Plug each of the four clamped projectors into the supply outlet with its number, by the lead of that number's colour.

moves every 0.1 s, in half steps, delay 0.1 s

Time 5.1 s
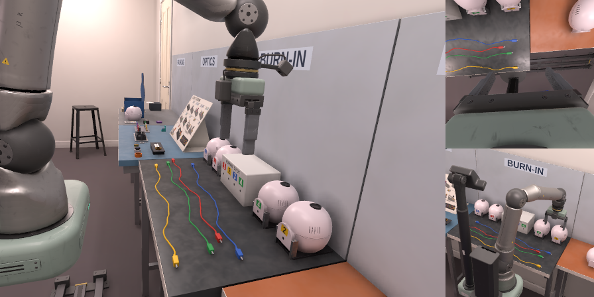C515 R513533383500600500535500406110e427447381

hold
B500505500
B500517500
B500532500
B500545500
B500552500
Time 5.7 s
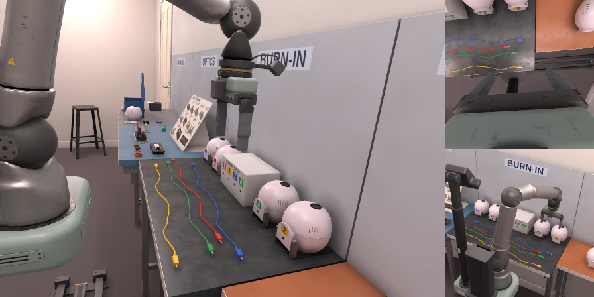C515 R509533395500600500535500406110e422447393

B500552500
B500545501
B500533501
B500518500
hold
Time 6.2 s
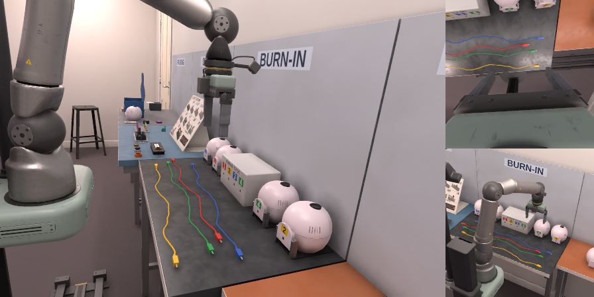C515 R501533416500600500535500406110e415447413

hold
hold
hold
hold
R504506497501508498500
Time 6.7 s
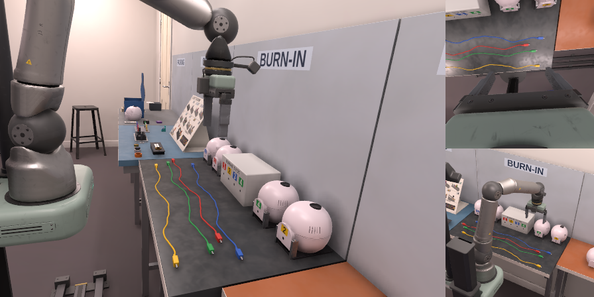C515 R501533415500600500535500406110e415447413

R506516492501516498500
R512530486502526496500
R519542480501532494490
R521546479501534494500
R521548479500536496489
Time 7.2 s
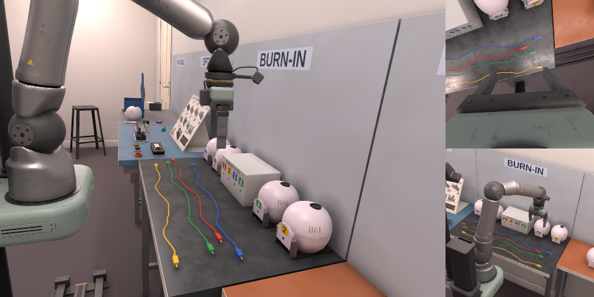C515 R505542411504600501511500401100e419448412

R520548479500536496500
R520548479499536493490
R520546479499536493500
R520546479498534495489
R522546478498534495500
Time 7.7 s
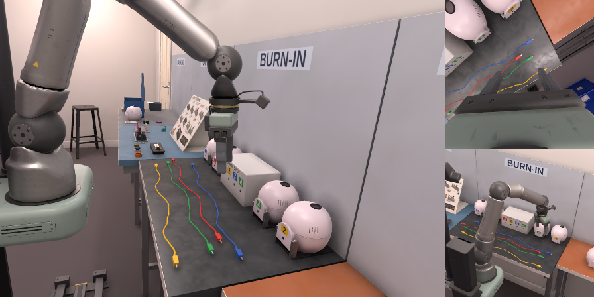C515 R511555405509600498476500403068e428451412

R521546477498536495490
R520548479498536495500
R520548479496534494489
R520548479496534494500
R520546479496536494490
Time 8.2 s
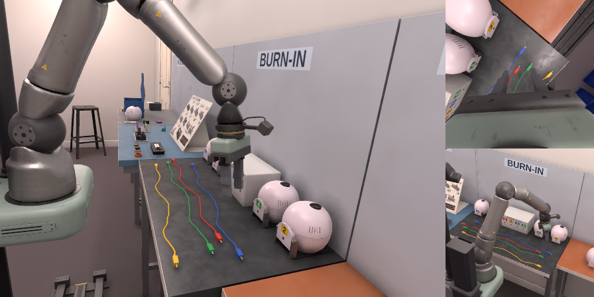C515 R516569398512599492445500416047e438456414

R519548480496536496500
R517550484497536496489
R514552485496534496500
R512552486496534496500
R509552491496536496500
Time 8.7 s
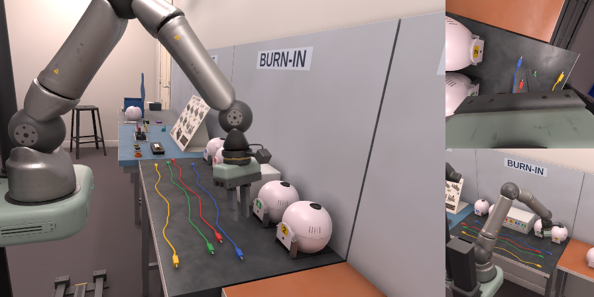C515 R521583394512598484420500440026e450463418

R508552493496536496500
R506548496495534497500
R501542498495534497500
R500530500495528497500
R500518500496520498500
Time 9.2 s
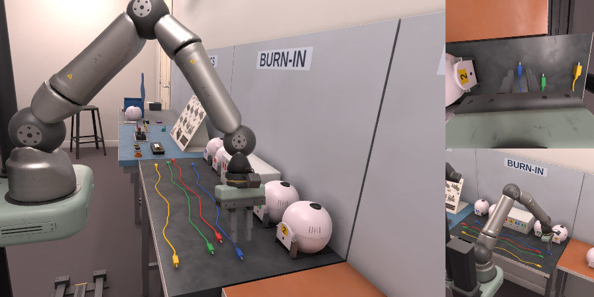C515 R522595393508597476405500468026e459472427

R500508500
R500502500500502500500
hold
hold
R500506500
R500516500500502500500
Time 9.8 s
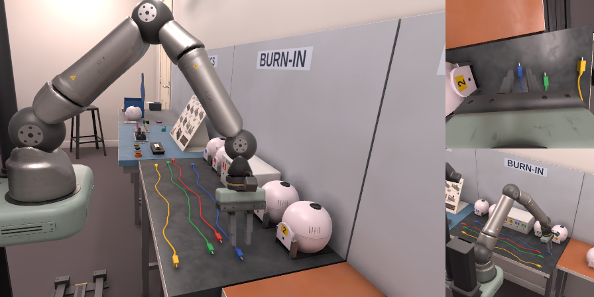C515 R522597393507597475404500473026e460473429

R500526500500504500500
R500530500
R500526500
R500516500
hold
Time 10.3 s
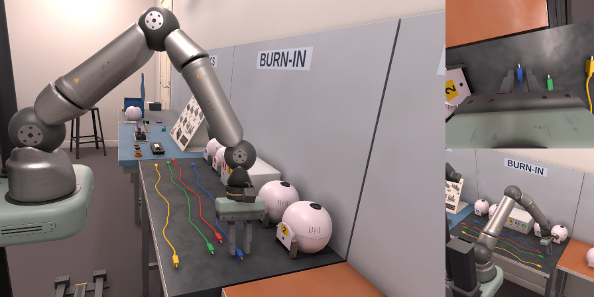C515 R522603393507597475403500474026e464477429

R498502499
R500500500500500500474
R500500500
hold
hold
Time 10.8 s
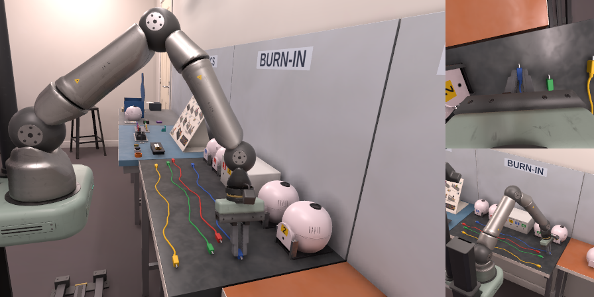C515 R522603393507597475403500474011e464477429

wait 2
R500490504500492500500
R499476511500484500500
R496454518500476500500
R496436527500468500500
R493434537500464500500
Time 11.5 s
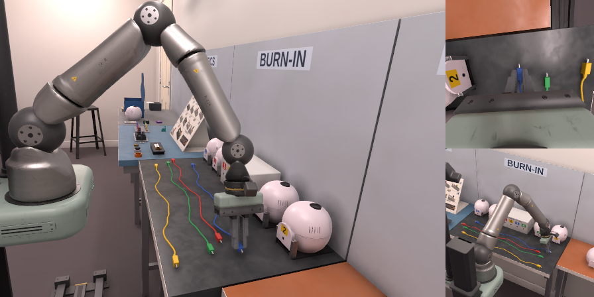C515 R521596396511597476408500461011e457470428

R492442547499464502500
R490458560499464502500
R489474571500464500500
R489490575502464501500
R488498577502464501500
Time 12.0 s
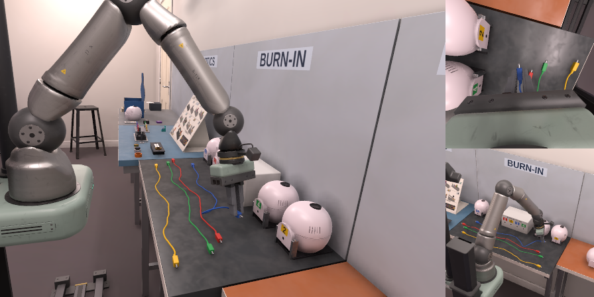C515 R519584412518597481427500431011e445462430

R488500577500464500500
R488500579500464500500
R488500577500466500500
R487500576500466500500
R487500576502464501500
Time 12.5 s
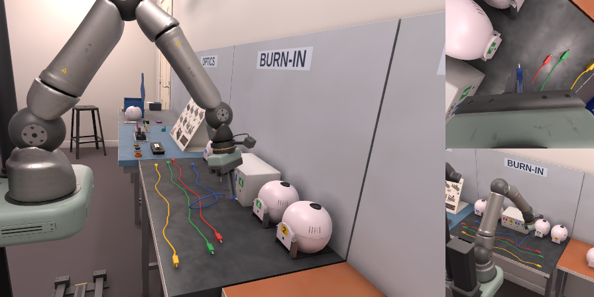C515 R515584433523597488455500411011e441460434

R488500579502464501500
R488500577500464500500
R488500579500464500500
R488500577500464500500
R488502577501464498500
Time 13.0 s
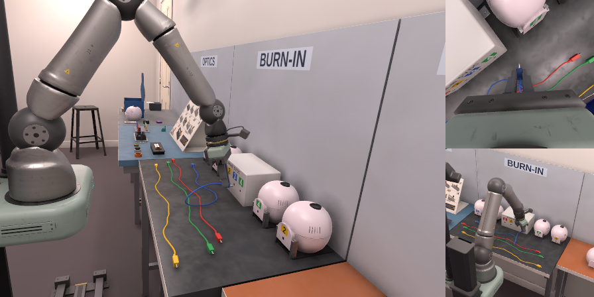C515 R512584455525597497488500401011e440460437

R491510576503464499500e513510506
R497520570502464501500e524516505
R505534552500464500500e535524506
R511542532500466500500
R512534517502472501500
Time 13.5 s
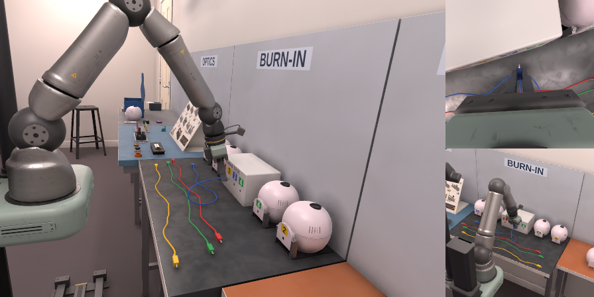C515 R511589472525597506523500403011e447465439

R508522506500480500500
R504510502501490498500
hold
R501500498500500500500
hold
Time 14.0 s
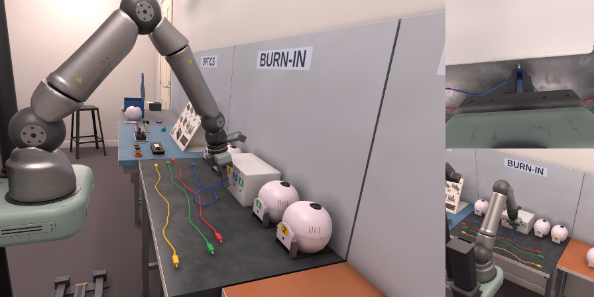C515 R513594474525596510535500406011e450467437

hold
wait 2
R507500504
R515500505
R517500506
R515500505
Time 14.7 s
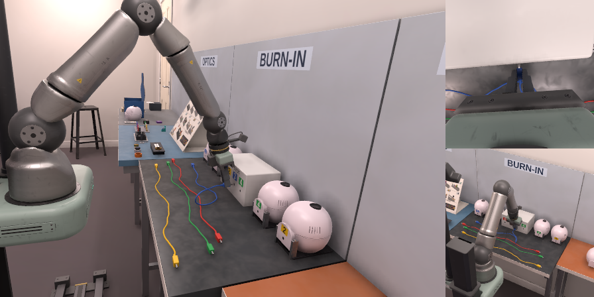C515 R515594475524597509535500406011e451468437

R514500507
R517500506
R521500508
R524500510
R522500509
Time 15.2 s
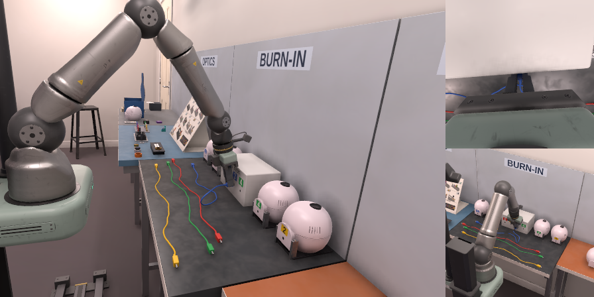C515 R517594476523597509535500406011e453470438

hold
hold
R507500504
R499500502
R497500501
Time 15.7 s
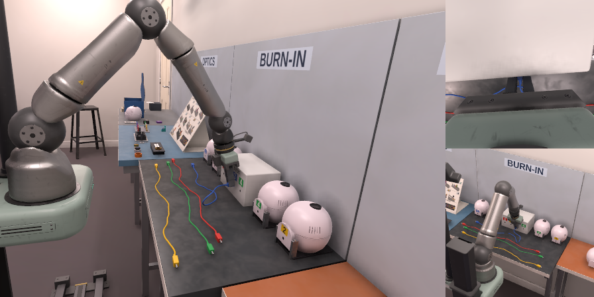C515 R518594476524597509535500406011e453469438

hold
hold
R497498501499500502515
hold
R497498501500500500500
hold
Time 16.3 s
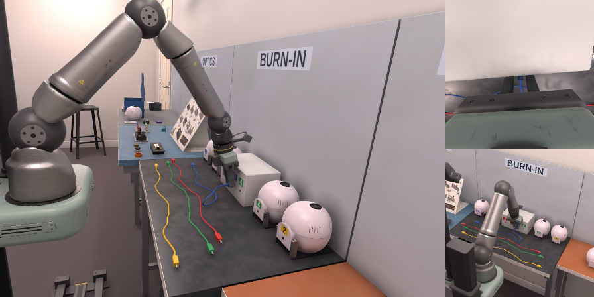C515 R517593476524597509535500406026e452469438

R496496498500504500500
R493488496500512500500
R484476487500522500500
R475464474500530500500
R476462459500534500500
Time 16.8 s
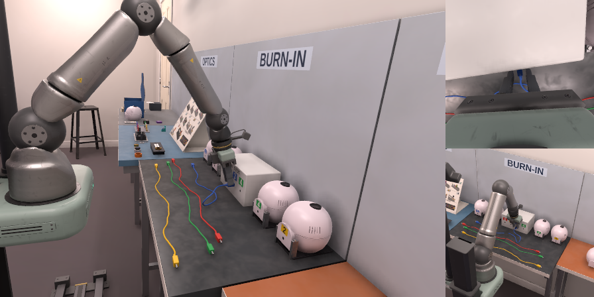C515 R515590474525597506523500403026e446465439

R482472446500536500500
R488484438500538500500
R493490434500538500500
R495496433499536502500
R495500433499536502500
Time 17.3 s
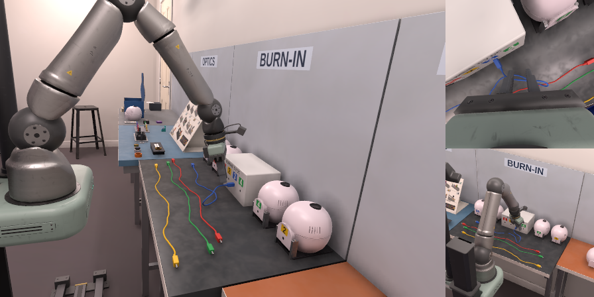C515 R511584458526597497488501401026e439460437

R498500432500538500500
R498500432500538500500
R498500432500536500500
R498500432498536499500
R498500432498536499500
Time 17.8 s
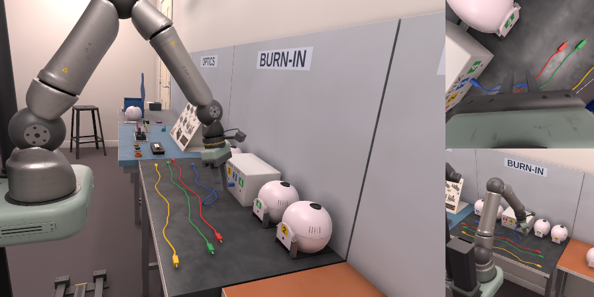C515 R510584439523597489454501411026e438459435

R498502432499536502500
R498506432499538502500
R497510434500538500500
R498518436500536500500
R499530439500536500500
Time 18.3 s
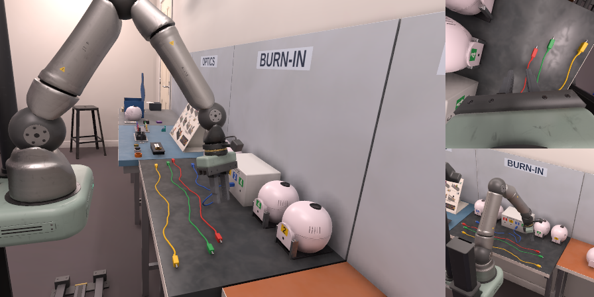C515 R509585420517597481426500433026e441460434

R499536448500536500500
R497538461498536499500
R499534475498532499500
R500524487500526500500
R500512491500516500500
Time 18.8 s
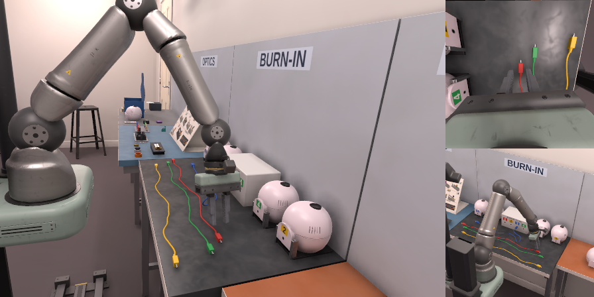C515 R509595409510597476408500461026e450467437

R499506497500506500500
R500502500
hold
hold
R500506500500502500500
R500516500
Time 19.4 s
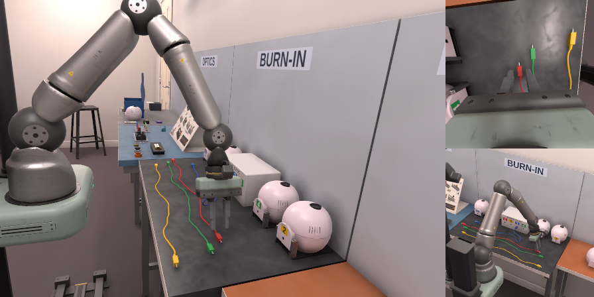C515 R509596408509597476406500466026e451468437

R500526500500502500500
R501532498500504500500
R501526498
R500518500
hold
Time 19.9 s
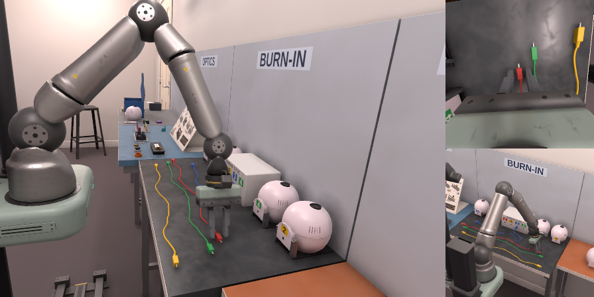C515 R509603408508597476405500468026e456472438

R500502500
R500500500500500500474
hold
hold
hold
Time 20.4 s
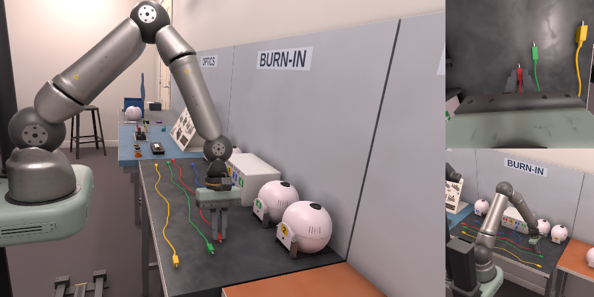C515 R509603408508597476405500468011e456472438

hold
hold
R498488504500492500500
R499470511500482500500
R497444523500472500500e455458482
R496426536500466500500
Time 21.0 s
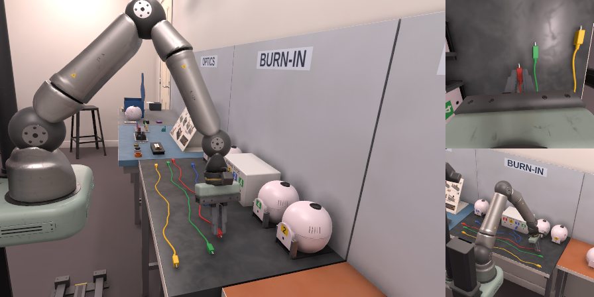C515 R509597411511597477410500456011e450467436

R494428553500464500500
R495444569500462500500
R493466581500462500500
R490486591500462500500
R490498596499462502500
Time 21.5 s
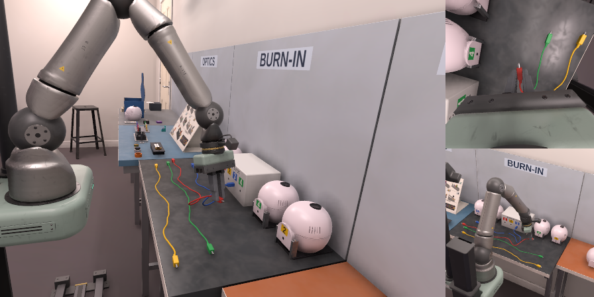C515 R507584430519596482432500427011e437458437

R491500594502464501500
R491500594502464501500
R491500594500462500500
R491500594500462500500
R491500594501462498500
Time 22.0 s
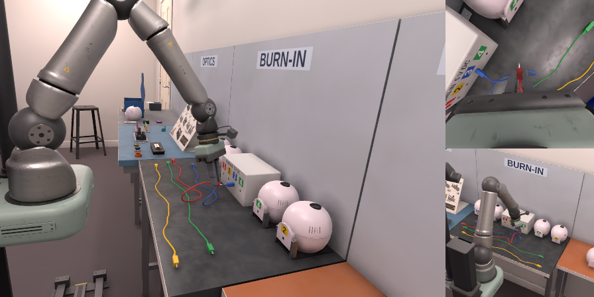C515 R504584456524597490462500408011e434459443

R491500594500462500500
R490500596502464501500
R489502593502464501500
R489502593500462500500
R494506593500462500500
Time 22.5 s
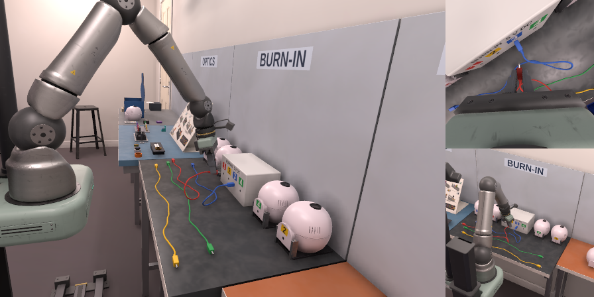C515 R501584483526597499497500400011e434462449

R498514589500462500500
R506530568503462499500
R513544546503464499500
R513540522500472500500
R509526509500480500500
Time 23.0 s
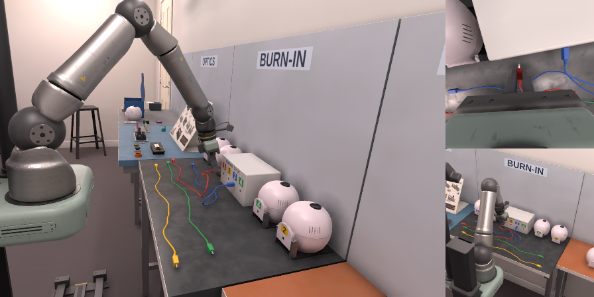C515 R503592499525597507530500405011e443469454

R504512502
R503504499500496500500
hold
R501500498500500500500
hold
